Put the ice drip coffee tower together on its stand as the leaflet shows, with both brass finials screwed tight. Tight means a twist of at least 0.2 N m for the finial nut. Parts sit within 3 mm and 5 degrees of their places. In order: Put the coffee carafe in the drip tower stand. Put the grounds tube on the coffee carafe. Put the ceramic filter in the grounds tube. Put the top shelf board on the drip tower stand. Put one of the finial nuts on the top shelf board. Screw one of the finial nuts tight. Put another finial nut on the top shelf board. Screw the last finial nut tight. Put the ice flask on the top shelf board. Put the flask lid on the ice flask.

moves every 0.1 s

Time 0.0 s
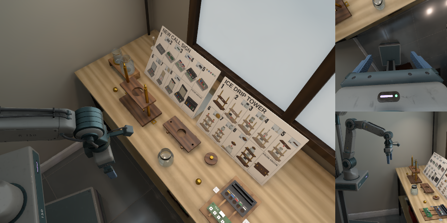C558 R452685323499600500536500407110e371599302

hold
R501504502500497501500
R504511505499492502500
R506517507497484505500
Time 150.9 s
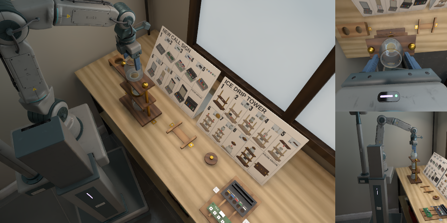C558 R463687431500600500563500422074e395597384

R500497500
R500488500
R500479498
R503475496
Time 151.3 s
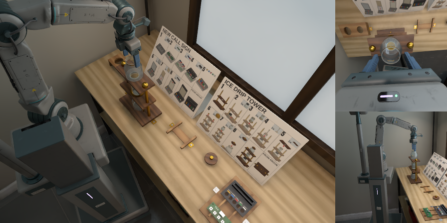C558 R463681431500600501563500422074e395596381

R509477491
R521482482
R531490473500500501475
R538499467
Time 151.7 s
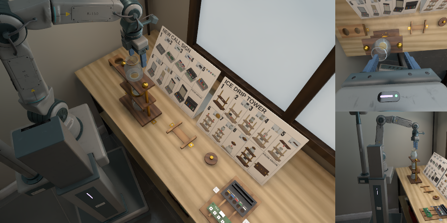C558 R472675422500600501563501422057e396596381

R541507465
R541513465
R540517465
R538522466
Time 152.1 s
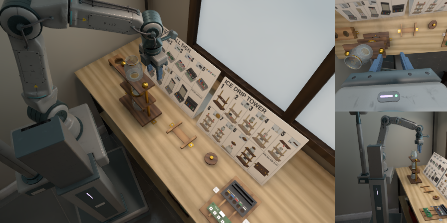C558 R489681408499600501563501422049e404599391

R537525468
R536529470
R534532471
R532535472
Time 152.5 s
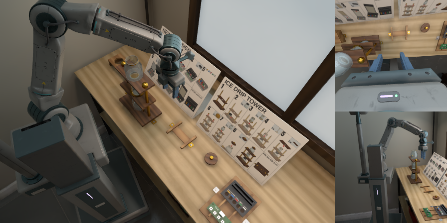C558 R504694395499600501563501422049e419605400

R531537473499500499500
R530539474
R529539475
R528540476
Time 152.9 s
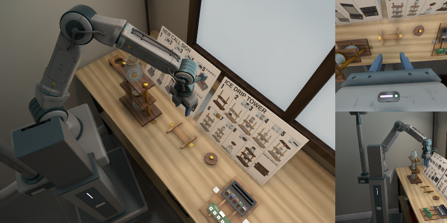C558 R516710384499600500563501422049e436614402

R528541476
R528541476
R528541476
R528541476
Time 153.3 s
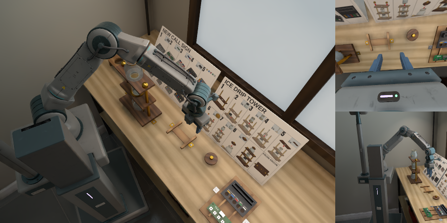C558 R528728373499600500563501422049e453627399

R528541477
R528540477
R527540477
R526539478
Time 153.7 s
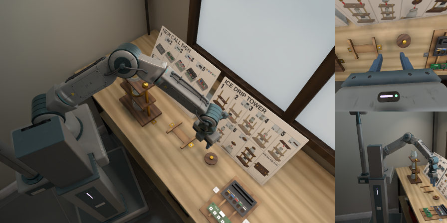C558 R540745363499600500563501422049e467642392

R525536479
R521530483
R516523487
R511515491
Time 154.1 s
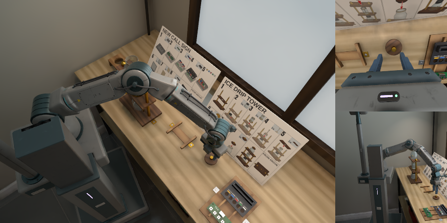C558 R548757356499600500563501422049e475656385

R507509495
R503504498
hold
hold
hold
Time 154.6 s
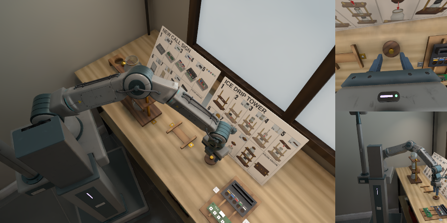C558 R549759355500600500563500422049e476659384

hold
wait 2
R502506501
R504512502
R503517501
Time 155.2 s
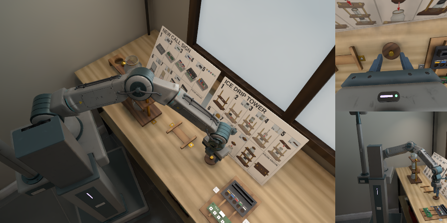C558 R550762356500600500563500422049e477661383

R502517500
R500515500
R500510500
R500505500
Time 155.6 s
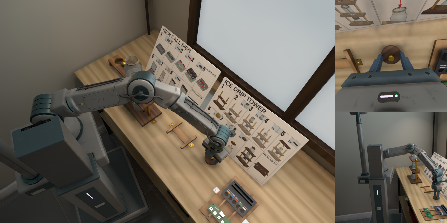C558 R550767356500600500563500422049e478665383

hold
hold
R500500500500500500461
hold
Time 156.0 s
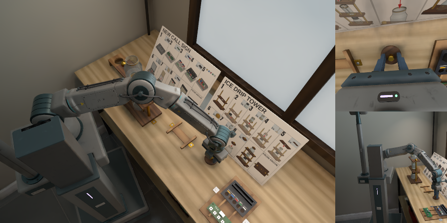C558 R550768356500600500563500422018e478666383

hold
hold
R499498500
R499490500500500500494
R498479502
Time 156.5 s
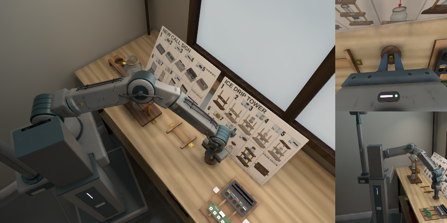C558 R550766356500600500563500422016e478665383

R492468507e490475512
R485461513
R477458520
R472457523
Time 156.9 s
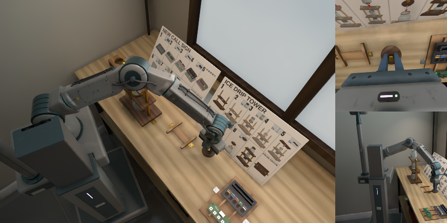C558 R544751361500600500563500422016e472651389

R469458525
R468459527
R468460528
R468461527
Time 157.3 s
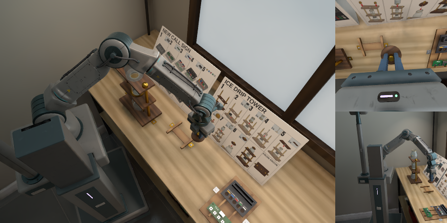C558 R531734372501600500563500422016e458632397

R467461528
R467461528
R467461528
R467461527
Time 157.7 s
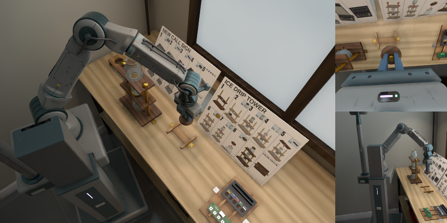C558 R518718383500600500563500422016e442618402

R467461527e458475506
R467460527e458477502
R468460527
R468460526
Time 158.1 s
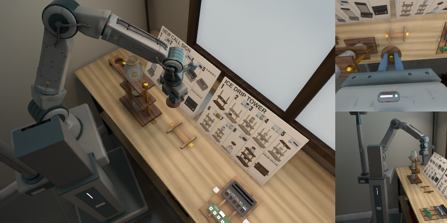C558 R504701395500600500563500422016e423608402

R468459526
R468459526
R468459527
R468461528
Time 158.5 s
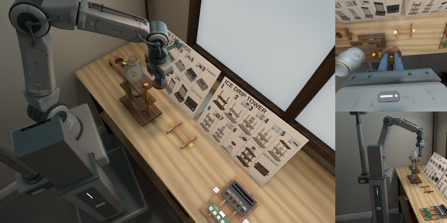C558 R491684406500600500563500422016e407600394

R466465530500501501500
R463470532
R462479534
R462487535500500500500
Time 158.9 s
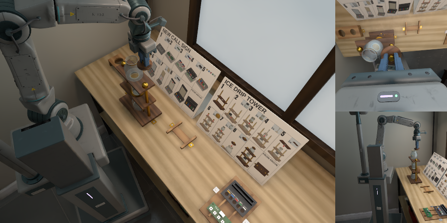C558 R476672419500600500562500422016e397597383

R467496531
R473501526
R481504518
R487504512
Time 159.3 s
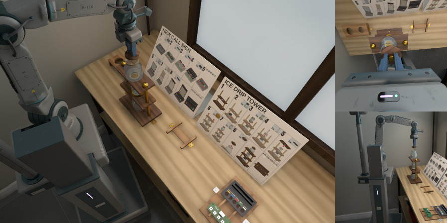C558 R464672430500600500562500422016e394596379

R494502506
hold
hold
hold
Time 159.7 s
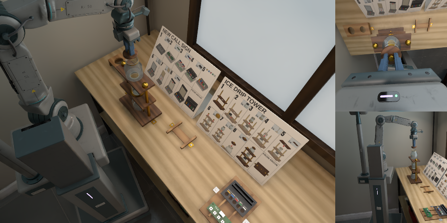C558 R463672432500600500562500422016e394596379

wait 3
R500501500
R500503500
R500505500
R500505499
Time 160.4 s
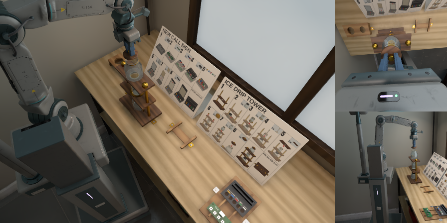C558 R463673432500600500562500422016e394596380

R499505499
R499505499
R500506500
R501506500
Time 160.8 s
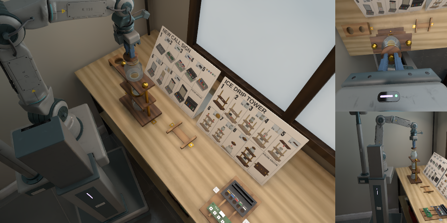C558 R463676431500600500562500422016e394596380

R500505500
R499505500
R499505500
R500505500
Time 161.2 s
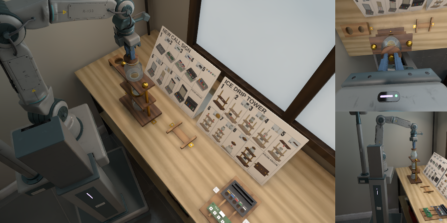C558 R462678431500600500562500422016e394596381

R501505500
R500505500
R500504500
R500502500
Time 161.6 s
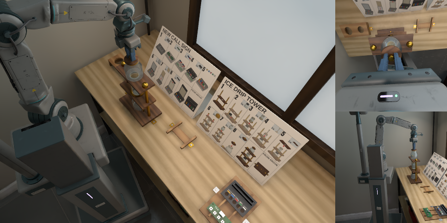C558 R463680431500600500562500422016e395596381

hold
hold
R500500500500500500510
hold
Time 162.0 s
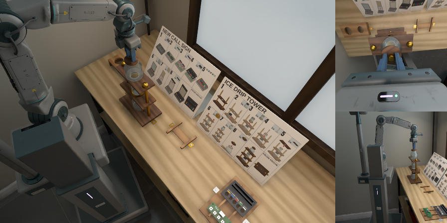C558 R463680431500600500562500422026e395596381

hold
hold
R500498500
R500491500
R499481500
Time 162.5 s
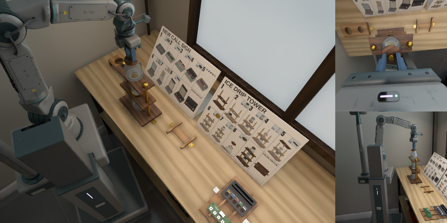C558 R463679431500600500562500422026e395596381

R499471499
R498466498
R492468494
R485474489500500500540
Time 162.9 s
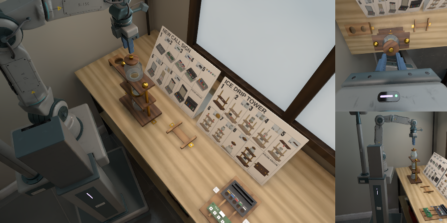C558 R461666431500600500562500422026e393596376

R476482481500500500540
R470489477500500500540
R471493477500500500527
R476494481
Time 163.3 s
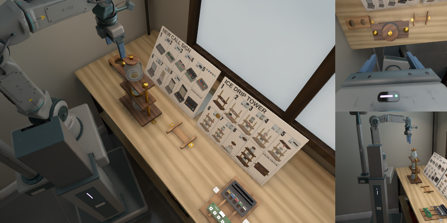C558 R450660422501600500562500422089e389597358

R482496487
R488498492
R494500496
hold
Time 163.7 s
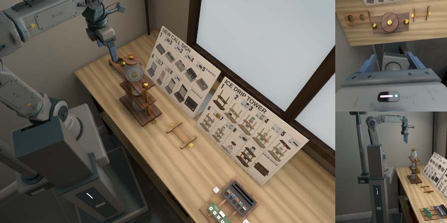C558 R445659418501600500562500422089e387599351

R500500500
hold
hold
hold
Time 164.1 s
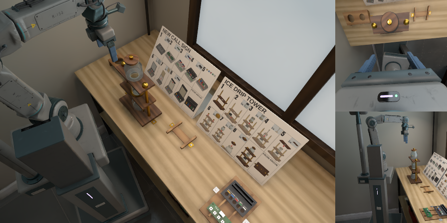C558 R444659418500600500562500422089e387599351

hold
hold
hold
hold
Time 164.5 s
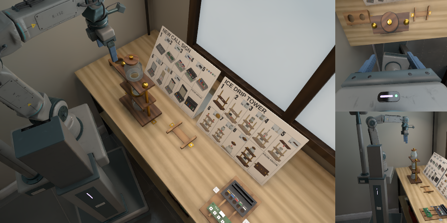C558 R445659418500600500562500422089e387599351

done
